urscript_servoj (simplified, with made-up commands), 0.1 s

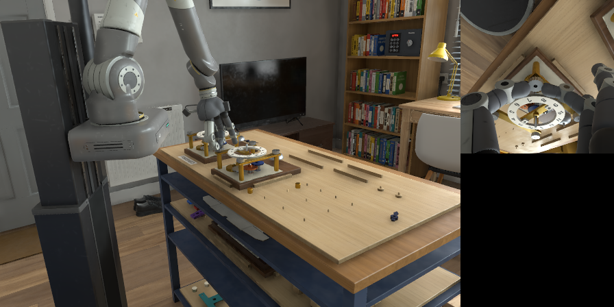R joints -54 18 -2 140 -28 24 -6, 307 259 112, 14 -5 -99, 29 96 0, 16, tips 0 -23 159, 30 95 177, 0 16 160, -30 95 176. Torso joints 835. Base. Camera 357 -942 461, -1 95 -30, 100 -1 -5
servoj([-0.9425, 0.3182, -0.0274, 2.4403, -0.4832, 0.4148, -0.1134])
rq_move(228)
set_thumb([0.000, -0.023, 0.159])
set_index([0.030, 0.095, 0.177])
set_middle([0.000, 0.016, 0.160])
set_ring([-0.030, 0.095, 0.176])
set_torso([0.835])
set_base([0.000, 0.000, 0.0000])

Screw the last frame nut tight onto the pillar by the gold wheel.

servoj([-0.8813, 0.3110, 0.0235, 2.4588, -0.5110, 0.3742, -0.2615])
rq_move(253)
set_thumb([0.000, -0.021, 0.158])
set_index([0.030, 0.096, 0.176])
set_middle([0.000, 0.013, 0.159])
set_ring([-0.030, 0.095, 0.177])
set_base([0.000, 0.000, 0.0003])
